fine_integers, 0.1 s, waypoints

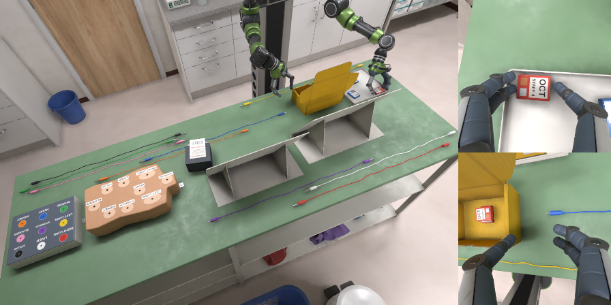R 460 -202 114, 37 17 -91, 6 -98 -16, 60, tips 0 -39 146, 12 38 146, -12 38 147. L 596 314 25, 50 8 -86, 0 -100 -10, 60, tips 0 40 145, 12 -38 147, -12 -37 147. Base. Camera 1401 -783 1078, -57 14 -81, 36 93 -9
45980,-20234,11411,-29139,-419,-5663,5954,0,-3888,14572,1151,3774,14642,-1152,3779,14680,59623,31374,2501,-29417,441,-7938,6014,0,3966,14549,1152,-3818,14667,-1152,-3699,14661,0,0,0

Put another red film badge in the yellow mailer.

45967,-20270,11403,-29171,-440,-5765,6010,0,-3916,14574,1152,3810,14646,-1151,3853,14683,59626,31485,2447,-29434,600,-7964,5000,0,3460,14546,1152,-3318,14667,-1151,-3205,14652,28,-25,1
